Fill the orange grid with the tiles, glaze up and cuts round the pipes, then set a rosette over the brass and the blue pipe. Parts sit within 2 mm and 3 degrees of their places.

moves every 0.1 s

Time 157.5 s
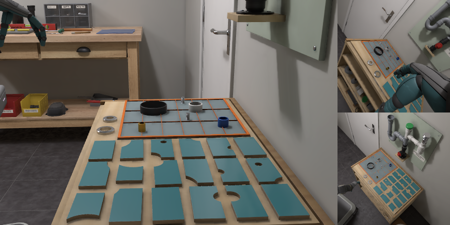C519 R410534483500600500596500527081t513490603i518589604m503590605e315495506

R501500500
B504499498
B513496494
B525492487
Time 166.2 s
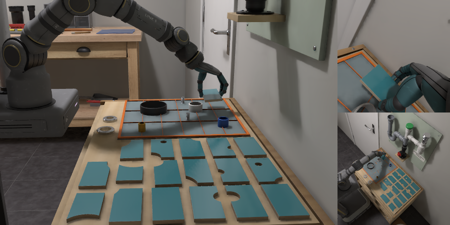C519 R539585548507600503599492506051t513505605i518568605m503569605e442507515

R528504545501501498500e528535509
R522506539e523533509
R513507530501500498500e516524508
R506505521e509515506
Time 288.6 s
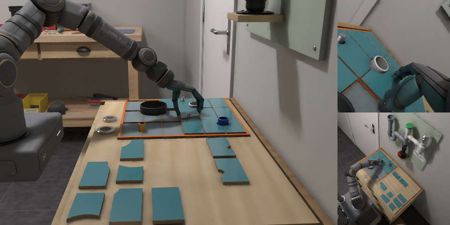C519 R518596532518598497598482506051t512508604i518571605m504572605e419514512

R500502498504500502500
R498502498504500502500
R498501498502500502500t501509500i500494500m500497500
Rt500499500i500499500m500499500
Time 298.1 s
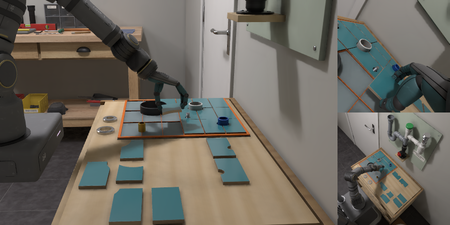C519 R504585513512599497599488506051t513508604i517571605m504572605e413493490

R490499563500500498500e490514527
R487500562500500498500
R485500562500499498500
R483500561500499498500
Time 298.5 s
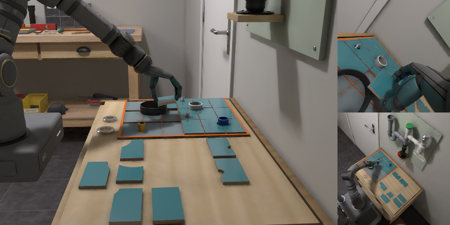C519 R499585533514599497599486506051t513508604i517571605m504572605e410497499

R481500561
R480501561500500498500t500518498i501489499
R479503558500500498500
R479505553
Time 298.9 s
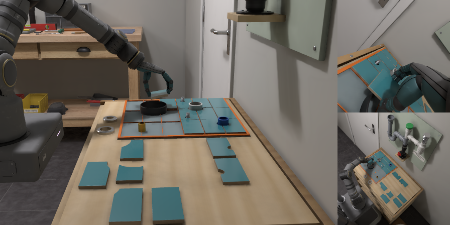C519 R492586554516599497598484506051t512508604i518571605m504572605e407503506

R480506543500499498500
R483505531
R487504520
hold
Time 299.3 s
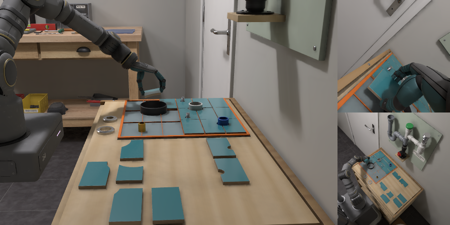C519 R487587564518598497598482507051t512508604i519571605m504572605e405508511

R497500503
hold
hold
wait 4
Rt502518498i499489499
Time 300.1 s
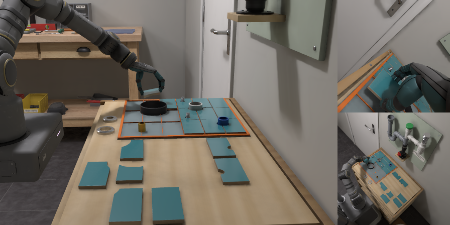C519 R486587564518598497598482507051t512508604i519571605m504572605e404508511

hold
hold
R500502499500501500500
R500506499500502500500
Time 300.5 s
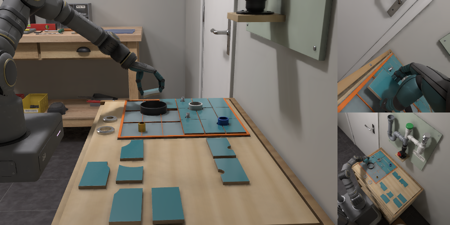C519 R486588564518598497598482507051t512508604i518571605m504572605e404508511

R500512499
R501517499
R501517499
R501516499
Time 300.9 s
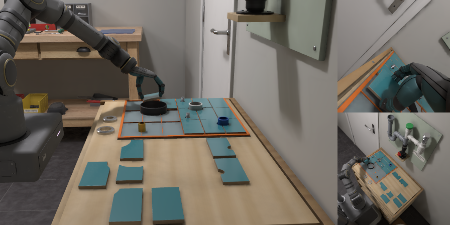C519 R486593564518598496598482506051t512508604i518571605m504572605e404511513

R501511499
R500508500
R500504501
R500501502
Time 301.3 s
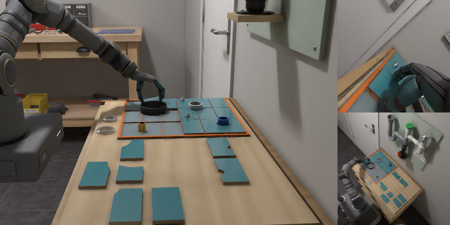C519 R486596564518598496598482505051t512508604i518571605m504572605e404513514

R500502501503500501500
R500502499505500501500
R499502498505500502500
R498502498503500503500t503513499i499492500m500495500
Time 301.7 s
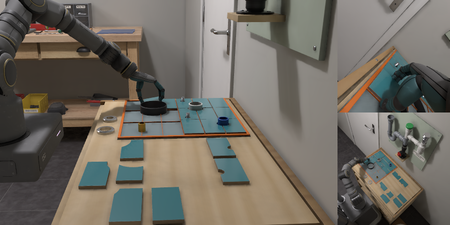C519 R486596565517599500598483505051t512508604i518571605m504572605e405513514

Rt501505500i500497500m500498500
R499501499t500499500i500501500m500501500
Rt499498500m500501500
Rt499497500i500501500m500501500
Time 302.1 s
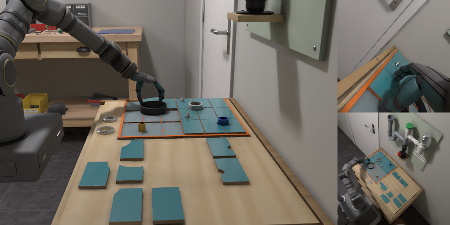C519 R485596565514599501599486505054t512507604i518574605m504574605e405512513

Rt500497500i500502500m500502500
Rt500495500i500503500m500503500
Rt500494500
Ri500501500m500500499
Rt500494500m500499500
hold
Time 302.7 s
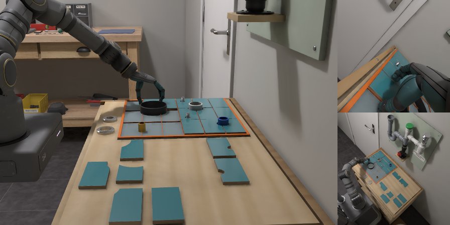C519 R485596565514599501599486505060t512504605i518576605m504576605e405512513

Rt500495499
hold
hold
R500488499t501498500i500499500
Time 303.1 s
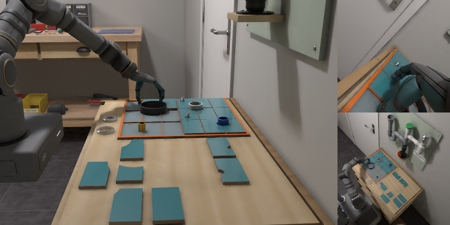C519 R485596565514599501599486505062t512501604i518576605m504576605e405512513

R500476496500502500500
R500467484500509500500t501500500
R500468467500518500500t500502500
R500477446500530501500
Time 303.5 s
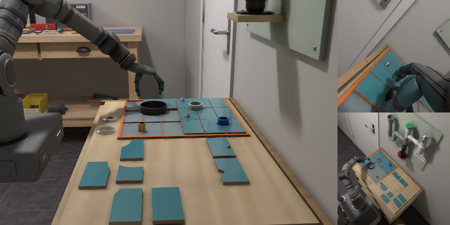C519 R485587559514599500599486493062t513501604i518576605m504576605e404507510

R499487429500538502500t500502500
R499495418500544502500
R499498413500546502500
R499499412500547502500
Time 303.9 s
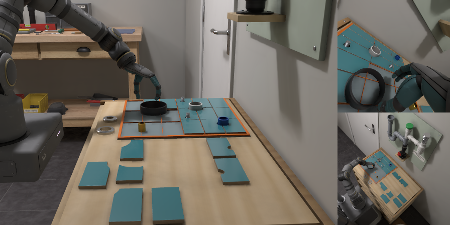C519 R485585533511599494585488448060t513503604i518576605m504576605e402502506

R499500412501547502500
R499500412501547502500
R499500411501547502500
R499500411501547502500
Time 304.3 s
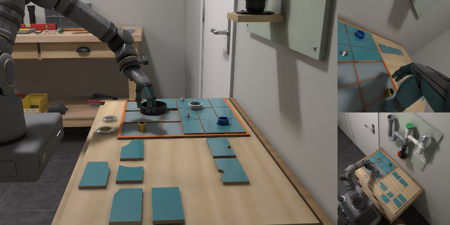C519 R485585504505600492547491412060t513503604i518576605m504576605e406500502

R499500411501547501500
R499500412501547501500
R498500412502546500500
R498500412502546500500
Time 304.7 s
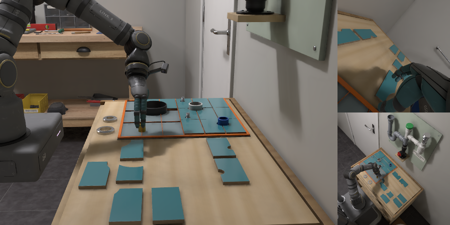C519 R485585476500600493496493400060t513503604i518576605m504576605e415499500

R498499412502546500500
R498499412501546500500
R499499413501545499500
R498500412501545499500
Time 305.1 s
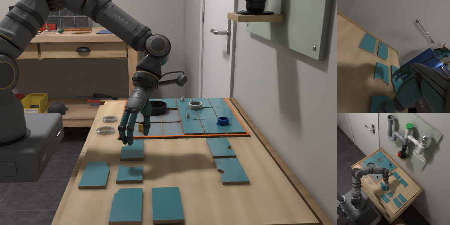C519 R484585447497600496446495416060t513503604i518576605m504576605e429503495

R498500412501545499500
R498501412502546499500
R498503414501546498500
R498510420501544498500
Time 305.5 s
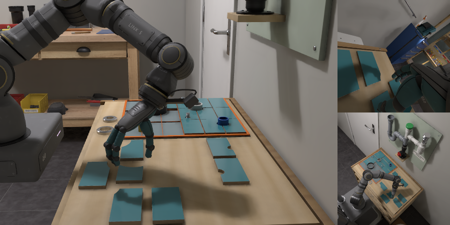C519 R484585419497600499411497454060t513503604i518576605m504576605e447511481

R497518430500541498500
R497521446500535498500
R498520461500527498500
R499513478500517499500
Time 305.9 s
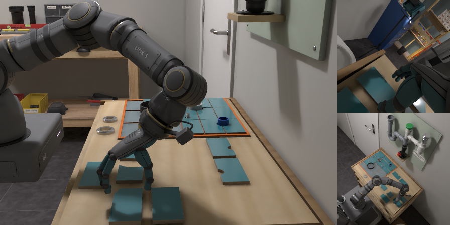C519 R484592401499600500400499491060t513503604i518576605m504576605e458522462

hold
hold
hold
R500500500
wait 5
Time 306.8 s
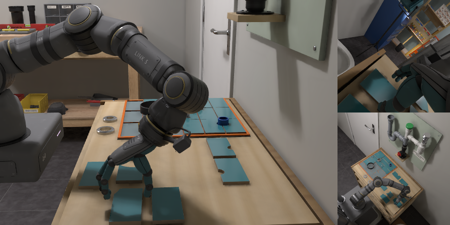C519 R484593400499600500400499496060t513503604i518576605m504576605e459524458

R499506501
R499513502500499500500
R499516502
R499515501t500505500i500496500m500497500
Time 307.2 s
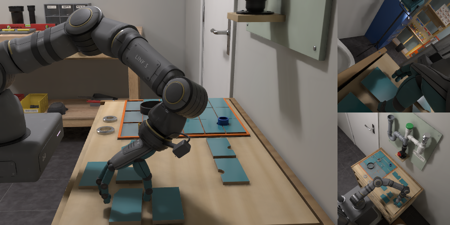C519 R484596400499600500400499495060t513503604i518576605m504576605e459525459

R499510500t500507500i500494500m500495500
Ri500494500m500495500
R500502500t500501500i500499500m500495500
Rt500505500i500497500m500499499
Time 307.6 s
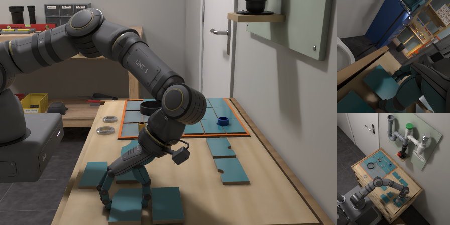C519 R483598400499600500400499495053t513506604i518572605m504572605e460526459

Rt501512500i500493500m500498500
Rt501518499i500489500m500496500
Rt501519498m500495499
Ri499488499m500494499
R500497500t501518498
R500489500
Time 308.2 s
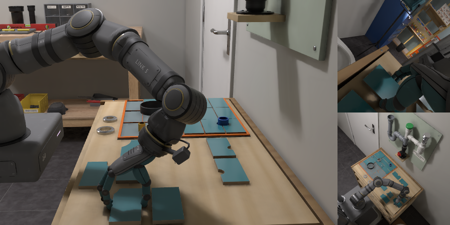C519 R483598400499600500400499495051t513508604i518571605m504572605e460526459

R500476508499496500500
R499461522499487500500
R497460542499476501500
R496470562499465502500
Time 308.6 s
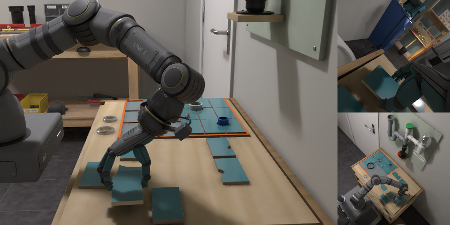C519 R483588406499600499401499483051t513508604i517571605m504572605e456519466

R495485575498459502500
R495494582498455502500
R494498584498454502500
R494500584498454502500
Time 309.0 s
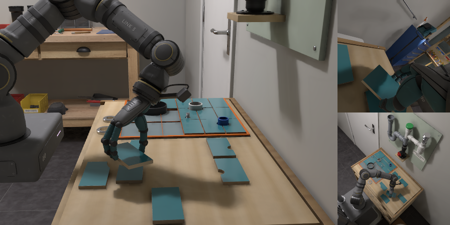C519 R481584431499600496421496439051t513508604i517571605m504572605e439506487

R494500584498454502500
R495500584498454501500
R495500584497454501500
R494500584498454500500
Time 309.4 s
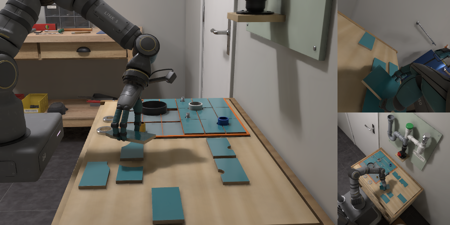C519 R479584459500600492462493408051t513508604i517571605m504572605e420499496

R494500584498455499500
R494500584498455499500
R494500584498455499500e464498507
R495500583498454499500
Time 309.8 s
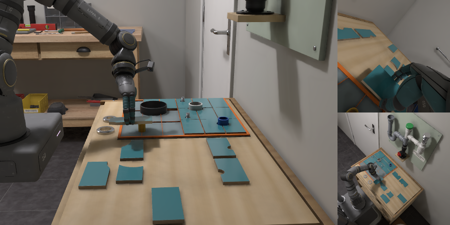C519 R477585487506599491513490401051t513508604i517571605m504572605e406496498

R494499583499454498500
R495499582499454498500
R494499582499454498500
R494500582499454498500
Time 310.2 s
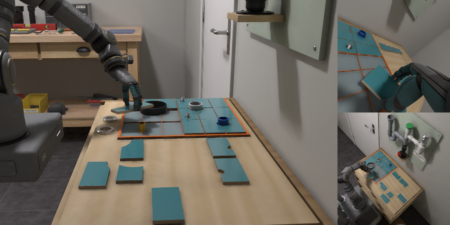C519 R475585514512599493561487422051t513508604i517571605m504572605e397497500

R494500582500454497500
R495500582501454497500
R495501578501455497500
R496503569501457498500
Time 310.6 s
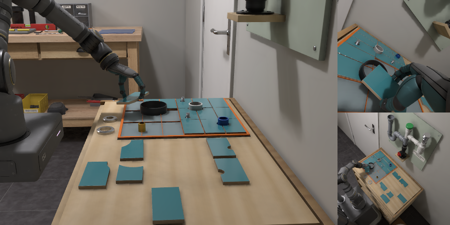C519 R473585542517599501592485463051t513508604i517571605m504572605e394499502

R497504556501461498500
R499504542501468499500
R500503526501478499500
hold
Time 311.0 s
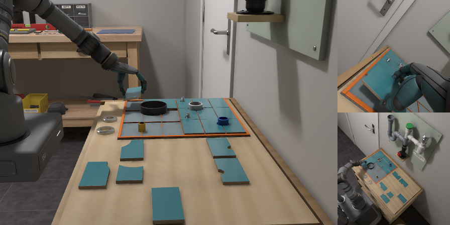C519 R471586559517598508599483501051t513508604i517571605m504572605e394500504

R502500504
R502499500501499500500
hold
hold
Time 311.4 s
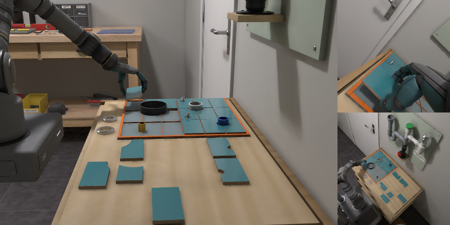C519 R471587560517598509598483505051t513508604i517571605m503572605e394501504

R501502497502500500500
R501506496
R501513496502500500500
R501517498
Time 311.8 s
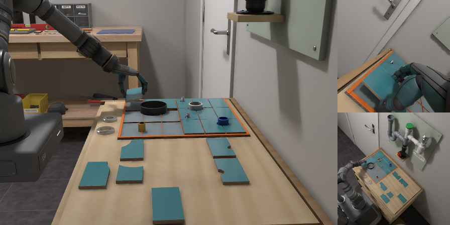C519 R472588559517598511598483505051t513508604i517571605m503572605e393501505

R501518500
R501516500
R501511500
R501507499
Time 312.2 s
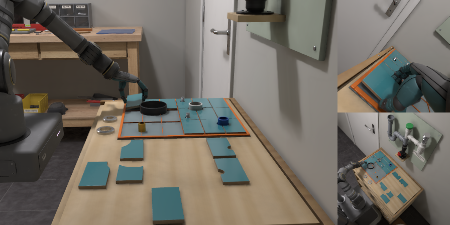C519 R472594559517598511598483505051t513508604i517571605m503572605e392505508

R501504498
R501502496500500502500
R501501497499500503500
R500501498498501504500
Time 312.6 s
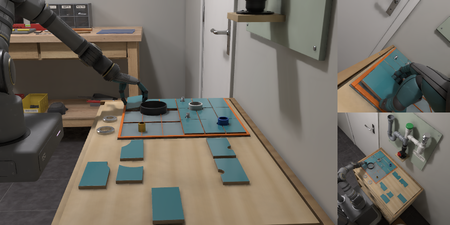C519 R472595559515598511599484504051t513508604i517571605m504572605e393505508

R500502500497500504500
R500502500497500503500t500514499i500491500m500496500
Rt500504500i500497500m500499500
Rt500499500i500501500m500501500
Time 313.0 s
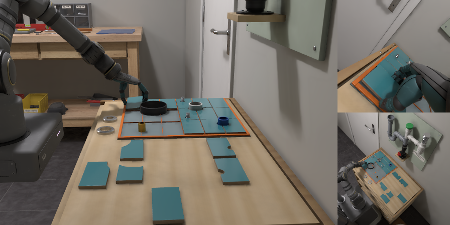C519 R472595559512599508599488505051t513508604i518572606m504572605e397504508

R500501500499500500500t500498500
Rt500497500i500501500m500501500
Rt500496500i500501500m500502500
Rt500496500i500502500m500502500
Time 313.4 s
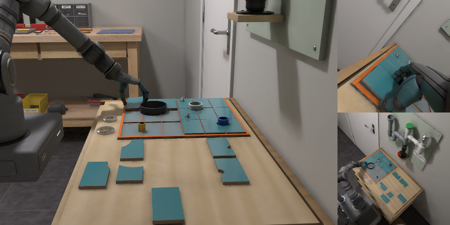C519 R472595559511599507599488505055t513507604i518574605m503574605e397504508

Rt500495500i500501500m500501500
hold
R498502499t500495500
R497502499500499501500t500495500
R497501499
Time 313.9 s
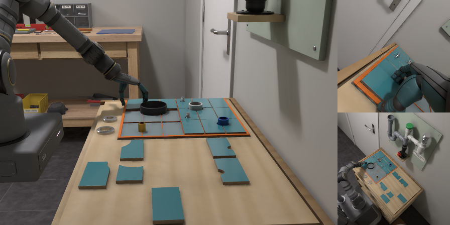C519 R471596559511599507599489505060t513502604i518575605m503575605e397504508

hold
Rt500501500m500499500
hold
hold
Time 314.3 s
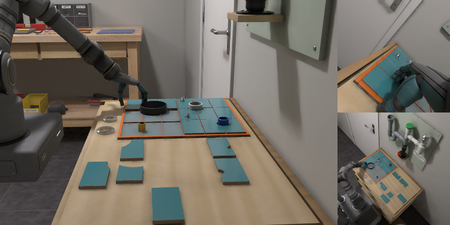C519 R470596559510599507599489506060t513502604i518575605m503575605e397504507

hold
R501487500m500500499
R503474498
R514465488m500501500
R527465474
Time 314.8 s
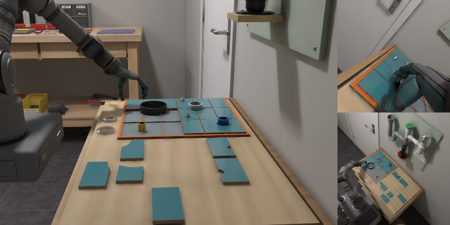C519 R471590559510599507599489505060t513502604i518575605m503575605e398500504

R538474457499500501500
R543483444499500502500
R544492436499500502500t500501500
R542496433
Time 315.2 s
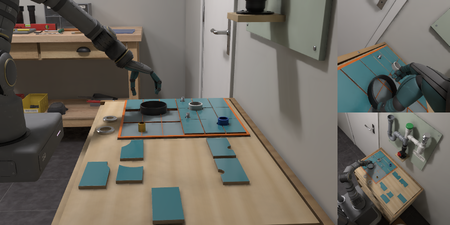C519 R485583543509599506599491506061t513502604i518575605m503576605e404494495

R538499432499500501500
R534499432499500502500
R530499431499500502500
R527499431499500502500
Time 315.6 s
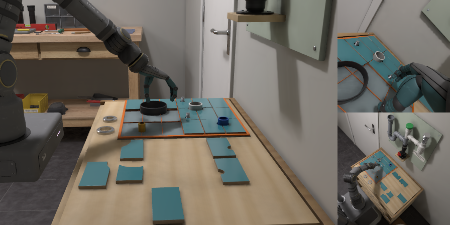C519 R497583521507600505600493506060t513503604i518575605m503576605e411491487

R521500431
R517500431498500502500
R511500431
R508499432
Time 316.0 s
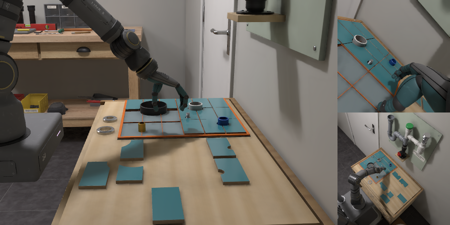C519 R503583499505600503600495506060t513503604i518575605m503576605e416488476

R503499436499500501500
R500499442499500501500
R497499447499500502500
R495499451
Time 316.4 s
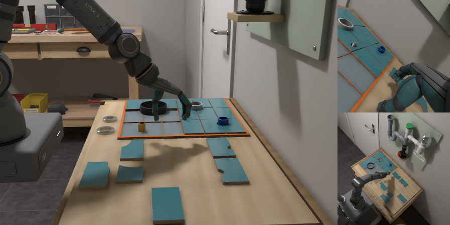C519 R503583479504600502600496507060t513503604i518575605m503576605e417486464

R494500454499500501500
R493500456499500501500
R490500456
R486500456499500502500
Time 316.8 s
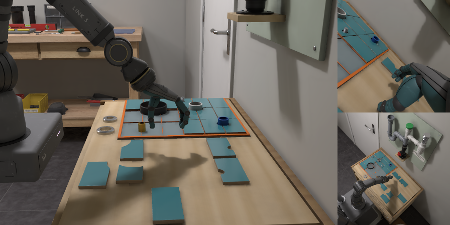C519 R501583464503600501600497507060t513503604i518575605m503576605e415486455

R481499460
R477499467
R479499477
R486499486499499500500
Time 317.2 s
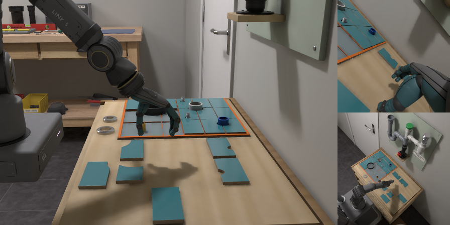C519 R495583453501600501600499507060t513503604i518575605m503576605e409485448

hold
hold
hold
hold
